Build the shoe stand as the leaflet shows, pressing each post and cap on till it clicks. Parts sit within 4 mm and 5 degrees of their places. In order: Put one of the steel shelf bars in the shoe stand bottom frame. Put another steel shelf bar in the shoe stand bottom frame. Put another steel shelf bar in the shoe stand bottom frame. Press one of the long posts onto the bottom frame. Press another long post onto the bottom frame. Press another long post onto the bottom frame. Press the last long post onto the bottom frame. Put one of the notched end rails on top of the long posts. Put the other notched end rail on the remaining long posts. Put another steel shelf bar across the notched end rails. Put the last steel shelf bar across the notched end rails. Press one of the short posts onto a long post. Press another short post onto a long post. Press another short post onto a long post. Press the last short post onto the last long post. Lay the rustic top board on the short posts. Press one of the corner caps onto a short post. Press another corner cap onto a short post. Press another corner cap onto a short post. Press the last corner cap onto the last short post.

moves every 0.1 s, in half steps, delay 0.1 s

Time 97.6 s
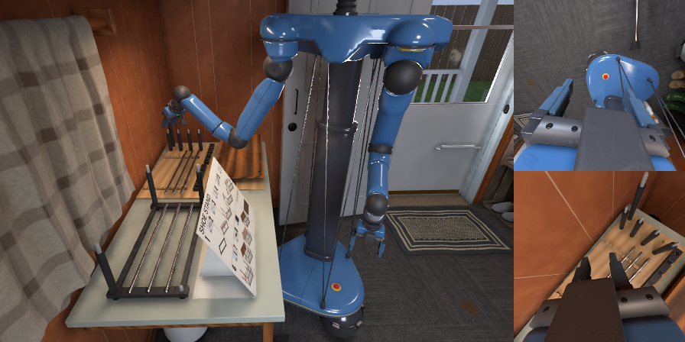C530 R383628597451578539564502576037e475626553 L603707456500600500406500533094e628629530

R478502602500518500500
R477500604500518500500
R478500602501518498500
R478500602501518498500
R478500600501518498500
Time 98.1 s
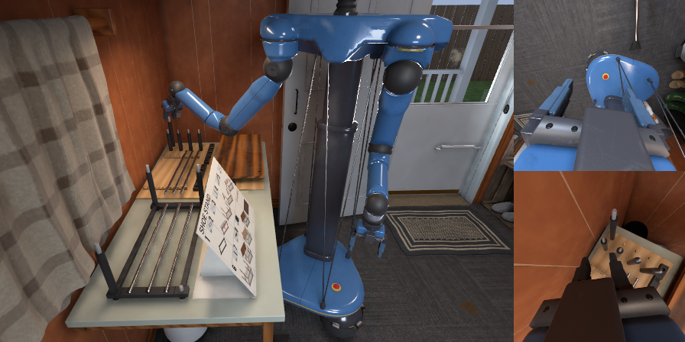C530 R376629626460579547577501564037e465616565 L603707456500600500406500533094e628629530

R480500592501516498500
R484500566500512500500
R489498539502508501500
R495498519502504501500
R495498509
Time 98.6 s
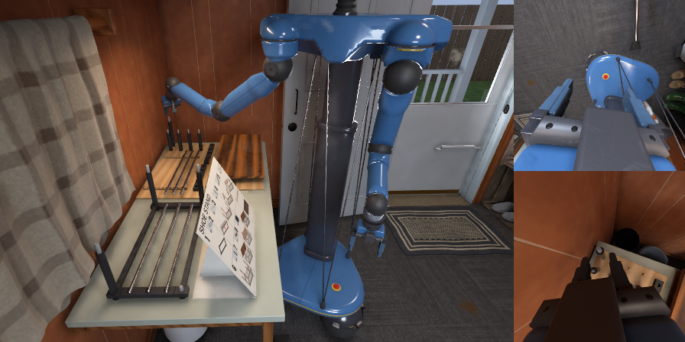C530 R372629648467579552585500553037e457603576 L603707456500600500406500533094e628629530

hold
R500498500500500500500
hold
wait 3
R498500499
R499500498
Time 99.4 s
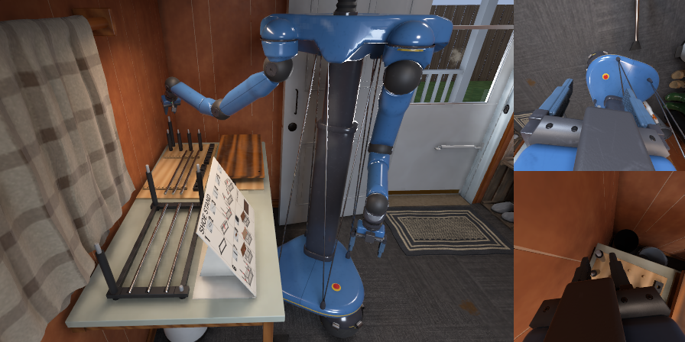C530 R371629649468579552585500553037e456601577 L603707456500600500406500533094e628629530

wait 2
R500500500
hold
R499502502
R493518509
R486534519
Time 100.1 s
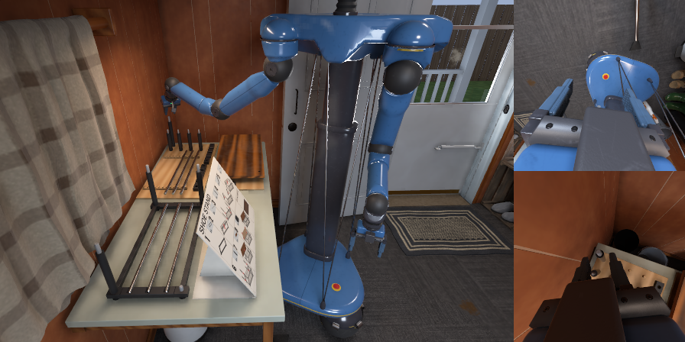C530 R371630649468579552585500553037e456601577 L603707456500600500406500533094e628629530

R483542524
R482544526
R485536523
R491526518
R497514510
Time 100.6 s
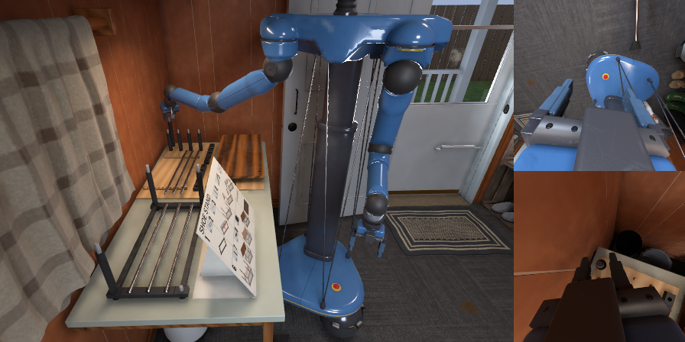C530 R366641656468579552585500553037e453594581 L603707456500600500406500533094e628629530

hold
R500500500
R500500500500502500464
R500498500
hold
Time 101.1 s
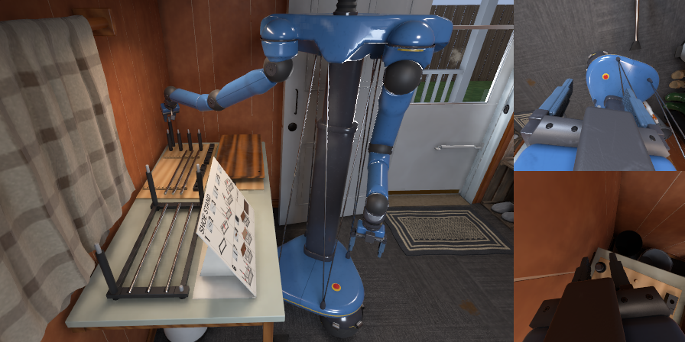C530 R366642656468579553585500552037e452592582 L603707456500600500406500533094e628629530

hold
hold
hold
hold
hold
R500478500
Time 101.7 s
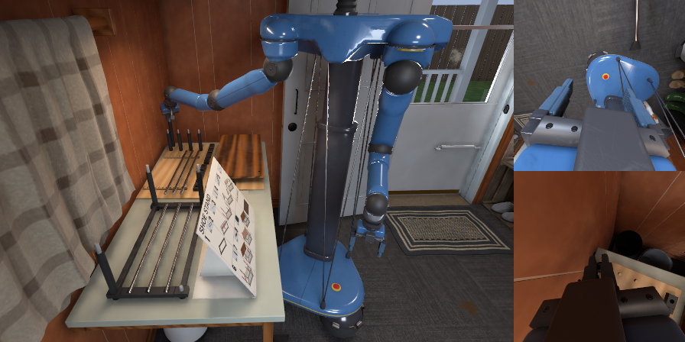C530 R366642656468579553585500552011e452592582 L603707456500600500406500533094e628629530

R498456499500498500500
R495434495499496502500
R491418487499494502500
R485406479499490502500
R482400474501486504500
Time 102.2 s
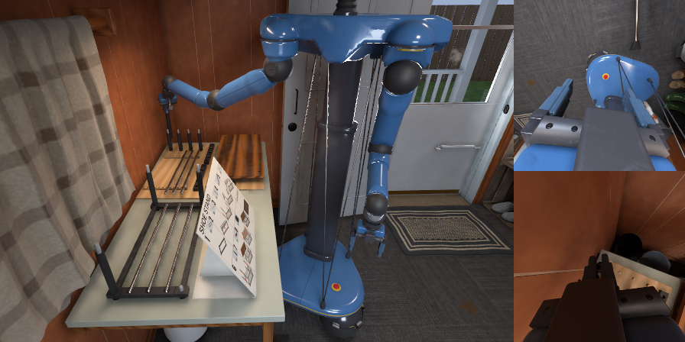C530 R364626654465579551583501555011e451592581 L603707456500600500406500533094e628629530

R484404462501482504500
R489414449501478502500
R501432430503474503500
R515454411505468504500
R522472398505466504500
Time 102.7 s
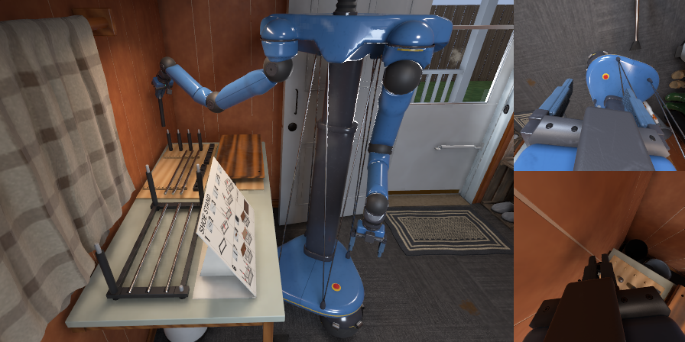C530 R363603640452576544570503572011e451593579 L603707456500600500406500533094e628629530

R525482395506464502500
R527488395508464502500
R528494394506466502500
R530498394506466500500
R532500395506466502500
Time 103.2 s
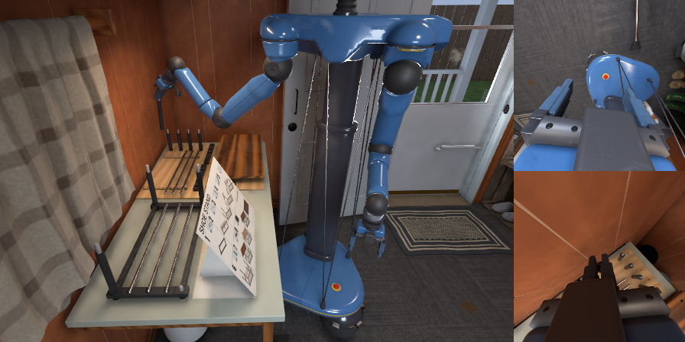C530 R370598610438573530542498591011e458609568 L603707456500600500406500533094e628629530

R532502395506466502500
R532502393506466502500
R532504393506466502500
R534508393506466500500
R534508393506466500500
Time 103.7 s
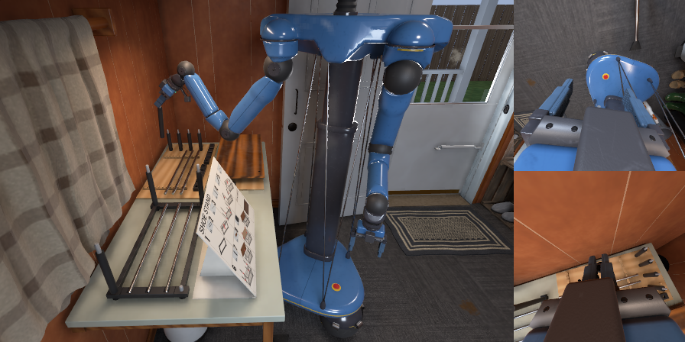C530 R380598581430570513511493599011e466620558 L603707456500600500406500533094e628629530

R534508393506466502500
R536510394506466502500
R536510394506466502500
R536510394506466502500
R536512394506466500500
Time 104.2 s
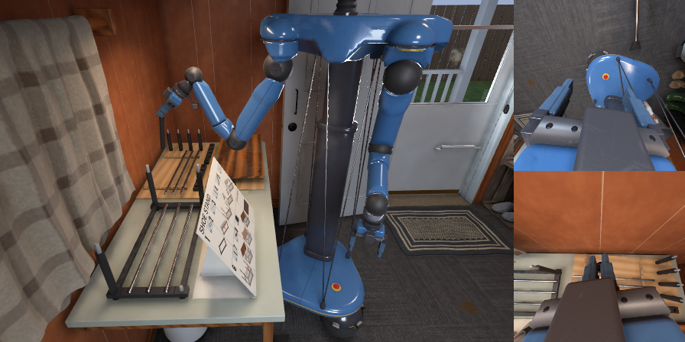C530 R390600552427569494479486597011e474627547 L603707456500600500406500533094e628629530

R536512394506466502500
R538512394506468502500
R538512396506468502500
R538512396506466502500
R539512397506466500500
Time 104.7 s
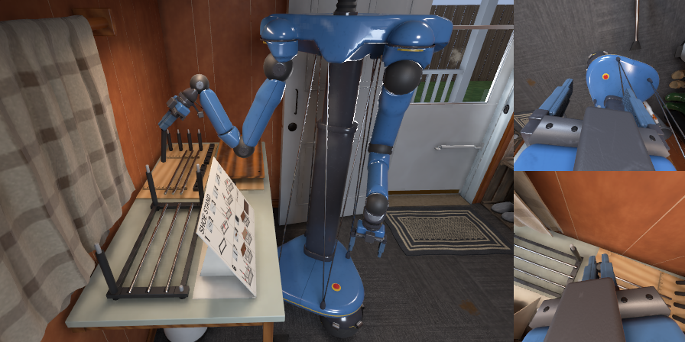C530 R401604522431568476450479584011e483631538 L603707456500600500406500533094e628629530

R538510403506470500500
R523506442504482501500
R507502481
R500500500498498499500
hold
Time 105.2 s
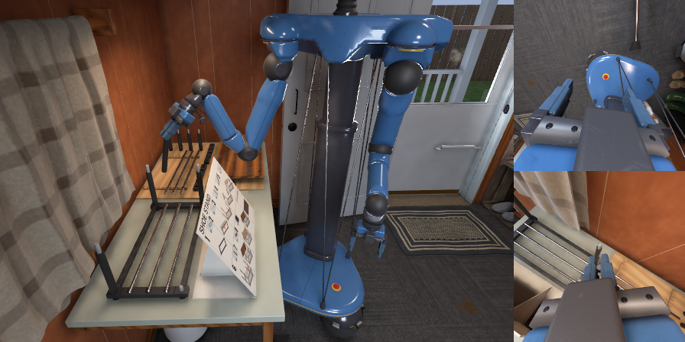C530 R408605506436569467436476573011e487633533 L603707456500600500406500533094e628629530

hold
R517504455504486501500
R534510410506472502500
R540512395506468502500
R542512395506466502500
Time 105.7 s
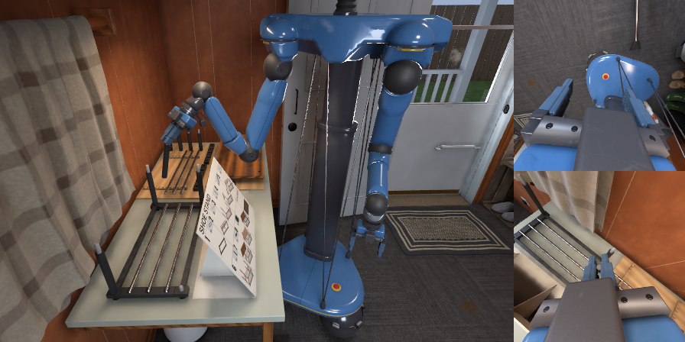C530 R412607494441570460427474563011e488633530 L603707456500600500406500533094e628629530

R541512397506466500500
R539512397504466499500
R539510397504466501500
R539512397506466502500
R539514397506466500500
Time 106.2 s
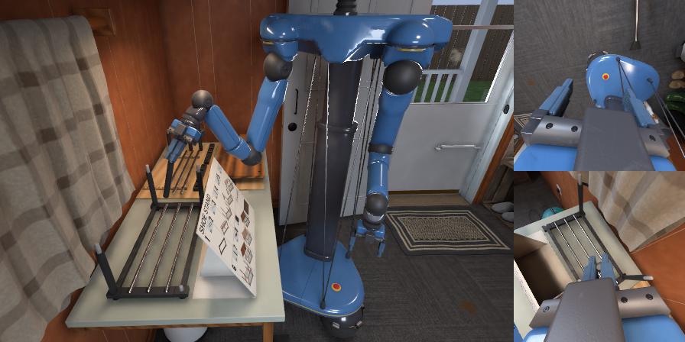C530 R424611465455572447411470535011e491633522 L603707456500600500406500533094e628629530

R539512399504466499500
R539512399504466499500
R539512399505464497500
R539514399505464497500
R537514398505466497500
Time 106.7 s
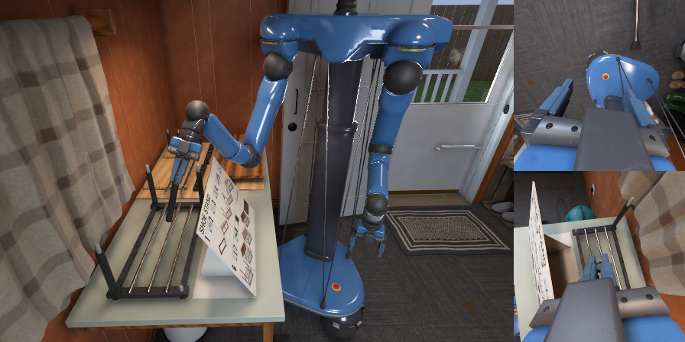C530 R435615436475576440404471502011e489629511 L603707456500600500406500533094e628629530

R536512400505466497500
R534512400505464497500
R532514401505464495500
R528514406504464493500
R522516415505466489500
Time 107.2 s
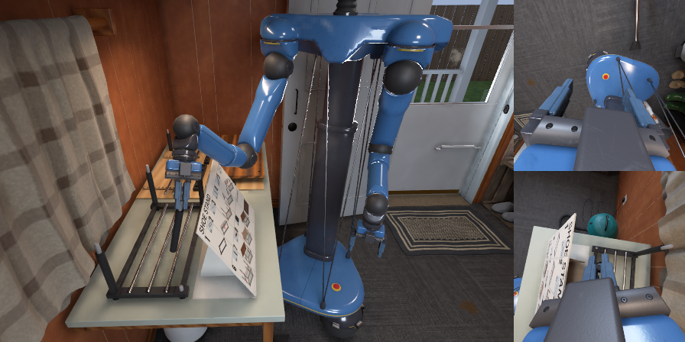C530 R445619408499580440409475468011e485621496 L603707456500600500406500533094e628629530

R510516426506468487500
R494514446505470481500
R480514467505474476500
R474514480504480478500
R475516487505484483500
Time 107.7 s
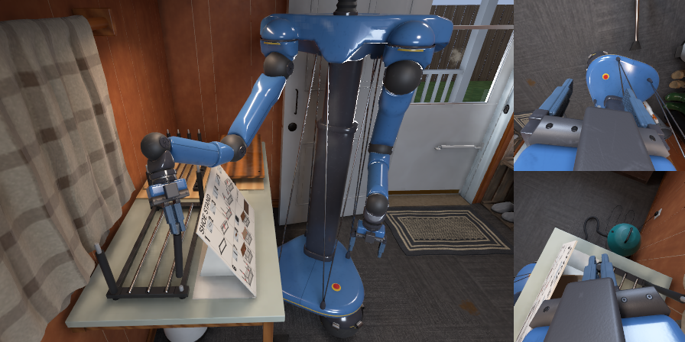C530 R446624392530580448419493442011e476606483 L603707456500600500406500533094e628629530

R486520492503490488500
R494524498501496496500
R498520499500498500500
R500510500
R499502502
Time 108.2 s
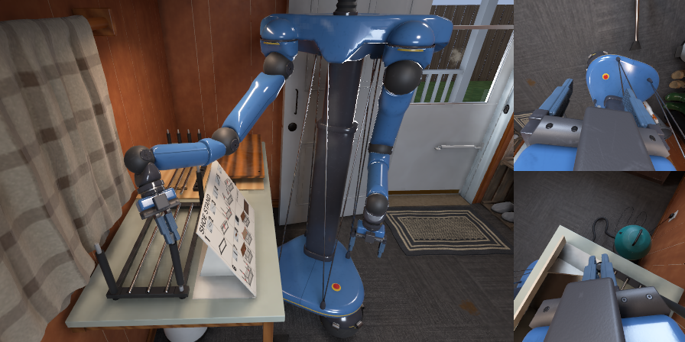C530 R443630390539579453423500436011e470598479 L603707456500600500406500533094e628629530

hold
hold
hold
hold
R499506498501500498500
R499510496
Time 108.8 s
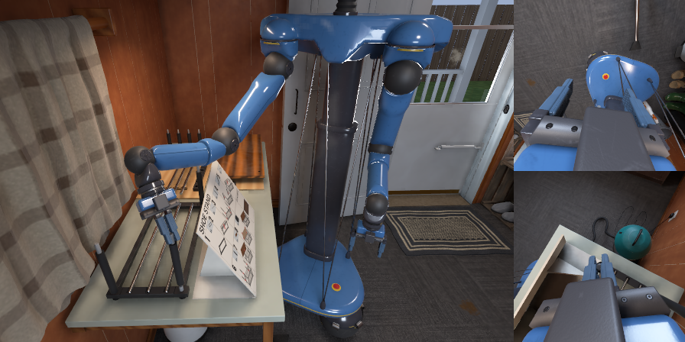C530 R443630390539579453423500436011e470598479 L603707456500600500406500533094e628629530

R499506498
hold
R500498500
hold
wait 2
R501506498499500502500
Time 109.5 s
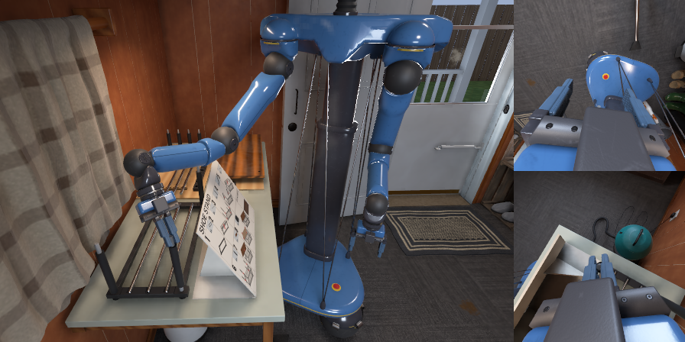C530 R443632390540579453423500436011e470597479 L603707456500600500406500533094e628629530

R501512498
R502516501
R499518502
R499522502502500501500
R499524502504500499500
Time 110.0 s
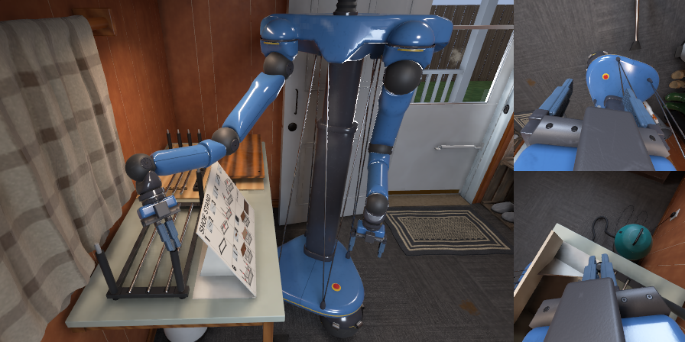C530 R443636390539579453423500436011e470598479 L603707456500600500406500533094e628629530

R499524504507500498500
R500532506507500498500
R500534506509502498500
hold
hold
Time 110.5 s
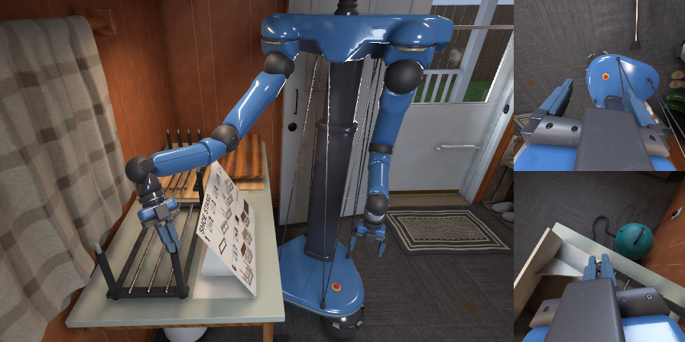C530 R443637390539579453423501436011e469596478 L603707457500600500406500533094e628629530

R499522504506500500500
R499512502504500501500
R500502500502500501500
R500494500499500502500
R500492500
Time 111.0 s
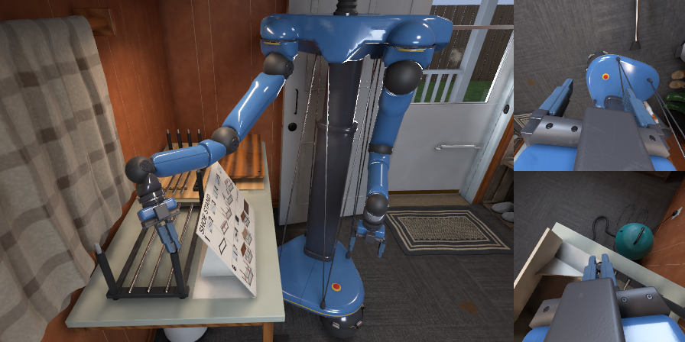C530 R443637390539579453423501436011e470598479 L603707456500600500406500533094e628629530

hold
R500492500
hold
R500494500499500502517
R500496500
R500498500
hold
R499500504500500500500
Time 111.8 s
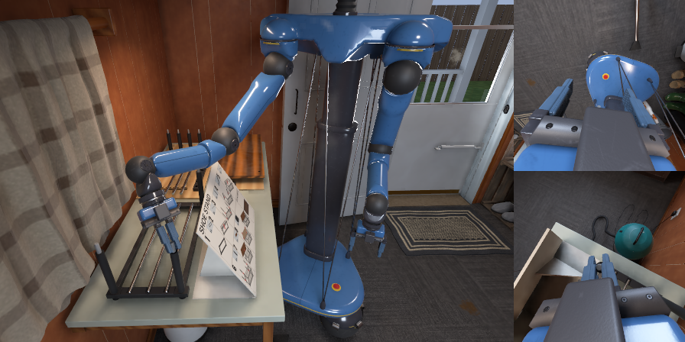C530 R443637389539579453423500436020e470598479 L603707456500600500406500533094e628629530

R492486512
R486468521500502500500
R491454518501510498500
R499448510501518498500
R513448499501526496500
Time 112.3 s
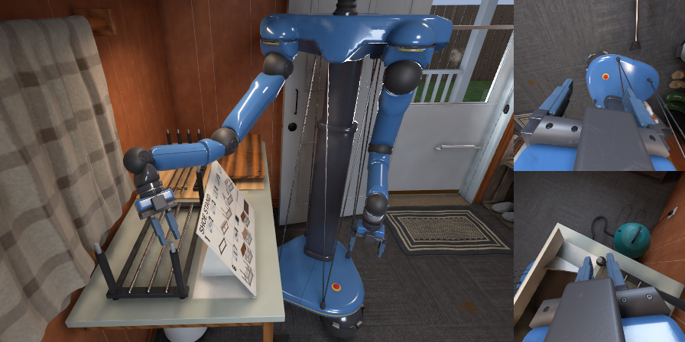C530 R441630393538579452421500439028e470599481 L603707456500600500406500533094e628629530

R524452490502532494521
R527454487501534496500
R525458492501536496500
R518466509502536494500
R509478526502536494500
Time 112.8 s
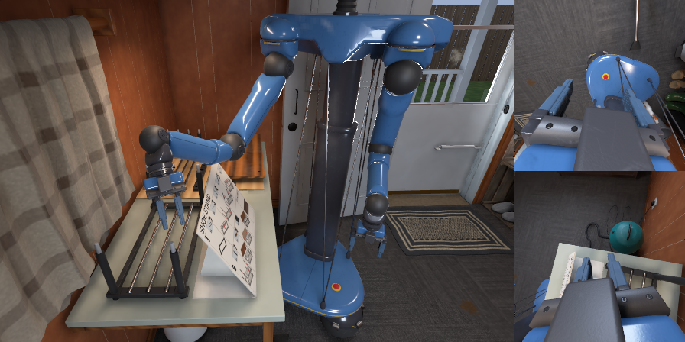C530 R446617391524579443406503466039e476605482 L603707456500600500406500533094e628629530

R501486540500536494500
R499492549500536494500
R494498557501536496500
R491502562501536496500
R489504568500534494500
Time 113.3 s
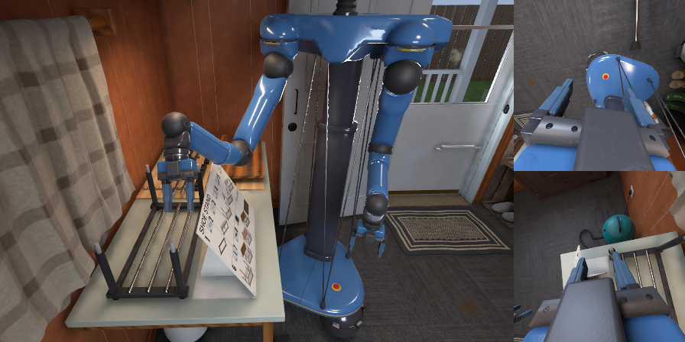C530 R447613403506578438400508501049e481615490 L603707456500600500406500533094e628629530

R488506571500534494500
R488508573502536494500
R487510575502536494500
R486512579501536496500
R485512583501536496500
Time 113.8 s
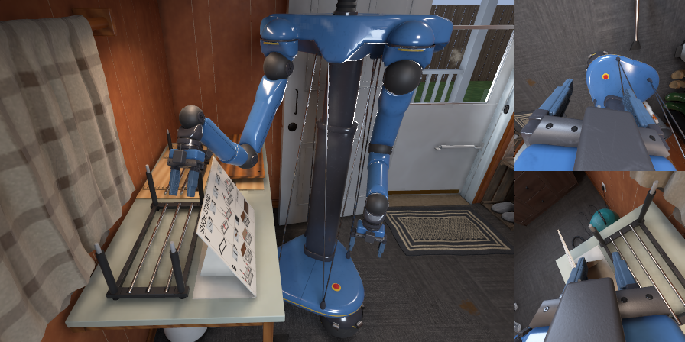C530 R443615423489578439407514535049e487625502 L603707456500600500406500533094e628629530

R485512583502536494500
R482514584502536494500
R482516586502536494500
R481518588502536494500
R481518590501536496500
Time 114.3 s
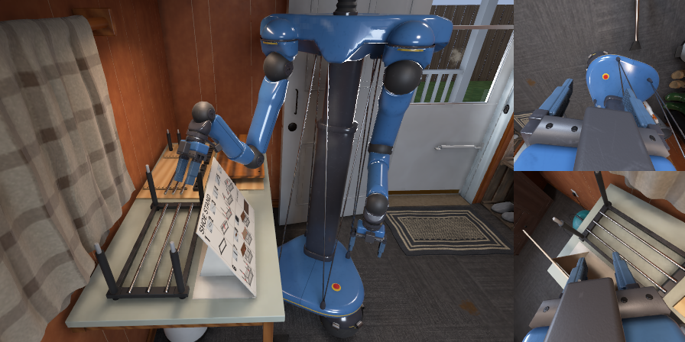C530 R438619447472580446426518565049e493632515 L603707456500600500406500533094e628629530

R482518593499536496500
R482518595500536494500
R482518595502536494500
R482520593502536494500
R484518587501534496500
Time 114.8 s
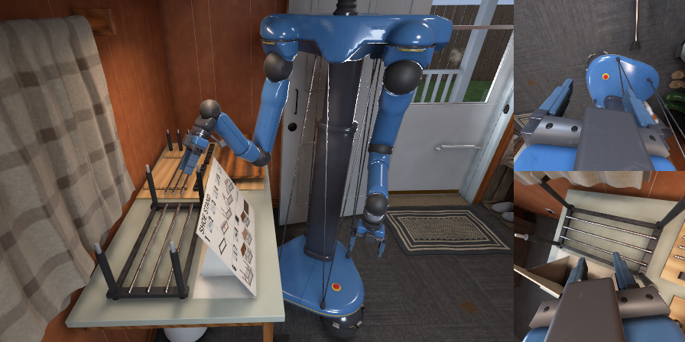C530 R433624473460581458453521586049e501636527 L603707456500600500406500533094e628629530

R489510553501520498500
hold
hold
R501500498502500501500
hold
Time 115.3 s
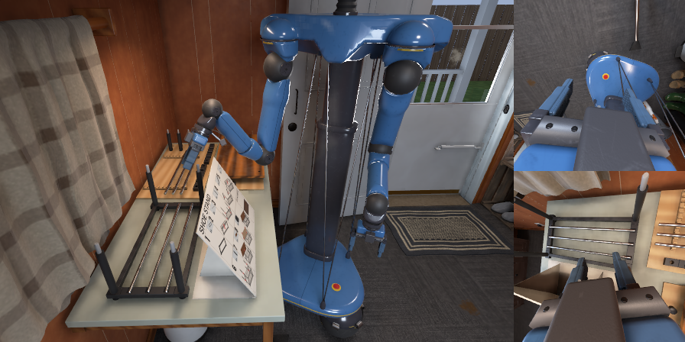C530 R430626485455582465468522592049e504637531 L603707456500600500406500533094e628629530

R500500500
R498502506500502500500
R492510542501516498500
R488516578500530494500
R486520594500536494500
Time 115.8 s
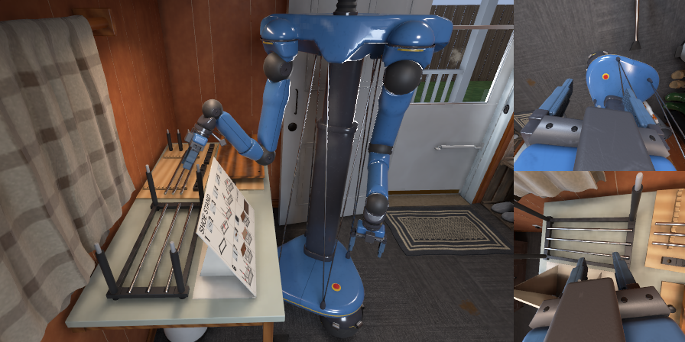C530 R430628488454583468473521594049e506637532 L603707456500600500406500533094e628629530

R486522596502536494500
R488522594502536494500
R490524593502536494500
R489524590502536494500
R490524593504538495500
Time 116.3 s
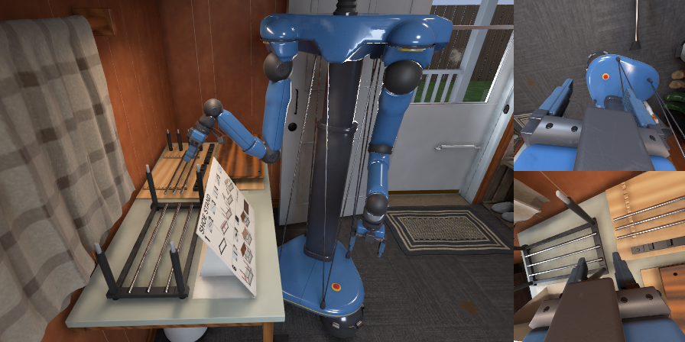C530 R426634515451586485508522597049e512638537 L603707456500600500406500533094e628629530

R493524592504538495500
R493524592502536494500
R493524590502536494500
R495526590502536494500
R496526588502536494500
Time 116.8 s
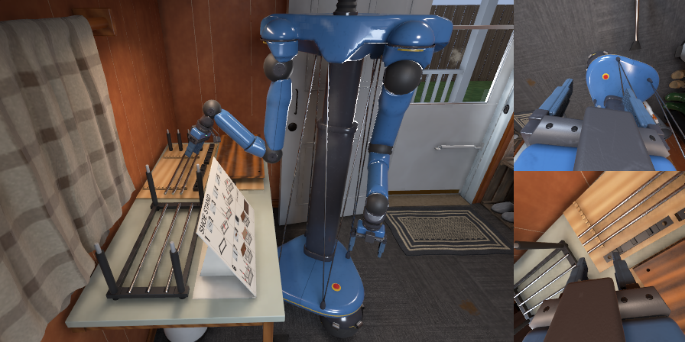C530 R424641540454589503542519589049e513638538 L603707456500600500406500533094e628629530

R496526588504536495500
R498528587504536493500
R501528585502536492500
R501528585502536494500
R503528586502538494500
